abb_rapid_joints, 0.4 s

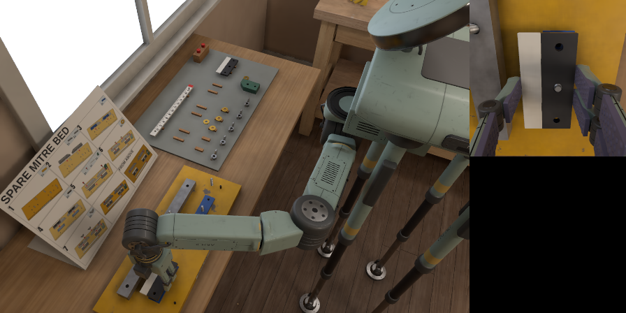R joints -95 99 85 69 84 97 115, 535 544 58, 0 1 -100, -100 -1 0, 51. Torso joints 596. Base. Camera 221 795 1007, 24 -57 -79, -92 -40 1
MoveAbsJ [-95.4,98.9,85.3,69.2,83.7,97.3,114.9], vmax, fine, tool0;
g_MoveTo 51.4;
Set_torso [596.3];
Set_base [0.0,0.0,0.0];

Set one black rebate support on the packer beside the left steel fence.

MoveAbsJ [-95.6,97.8,86.0,69.7,84.3,96.2,114.8], vmax, fine, tool0;
g_MoveTo 41.8;
Set_base [-0.2,-0.1,0.0];
